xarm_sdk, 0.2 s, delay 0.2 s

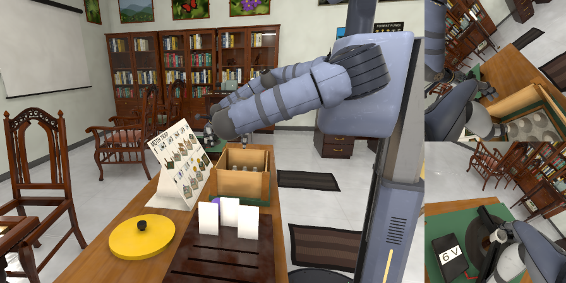R 697 -403 68, 0 0 -100, 64 -77 0, 96, tips 16 -18 120, 22 112 121, 3 109 124, -12 117 116, -28 102 104. L 432 -190 148, 3 -4 -100, -26 96 -5, 56, tips 14 -12 125, 24 -83 126, 6 -83 126, -10 -40 66, -21 -39 60. Base. Camera 167 881 501, 35 -89 -30, -93 -36 -2
right.set_servo_cartesian([697.1, -403.5, 68.3, -179.8, -0.1, 40.0])
right.set_gripper_position(850)
right.move_thumb(16.5, -18.1, 120.0)
right.move_index(21.6, 111.7, 121.3)
right.move_middle(3.0, 109.5, 123.9)
right.move_ring(-11.8, 116.8, 115.7)
right.move_little(-28.0, 101.5, 103.9)
left.set_servo_cartesian([432.2, -190.4, 148.0, -177.1, 1.2, -164.6])
left.set_gripper_position(499)
left.move_thumb(14.4, -11.6, 124.9)
left.move_index(23.7, -83.0, 125.5)
left.move_middle(6.0, -82.9, 125.7)
left.move_ring(-10.0, -40.4, 66.0)
left.move_little(-21.4, -38.7, 59.7)
base.move(0.0, 0.0, 0.0)

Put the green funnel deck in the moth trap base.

right.set_servo_cartesian([685.3, -418.2, 161.4, -180.0, -0.2, 39.9])
right.move_thumb(13.6, 9.0, 124.1)
right.move_index(20.2, 92.3, 126.4)
right.move_middle(4.7, 96.2, 125.6)
right.move_ring(-12.8, 112.8, 117.7)
right.move_little(-28.3, 102.8, 103.6)
left.set_servo_cartesian([430.9, -94.7, 167.4, -177.9, 0.6, -150.8])
left.set_gripper_position(526)
left.move_thumb(14.5, -9.8, 124.8)
left.move_index(23.6, -84.3, 125.3)
left.move_middle(6.0, -84.0, 125.6)
left.move_ring(-10.0, -40.4, 66.1)
left.move_little(-21.2, -38.7, 59.7)
base.move(-0.2, 0.0, 0.0)
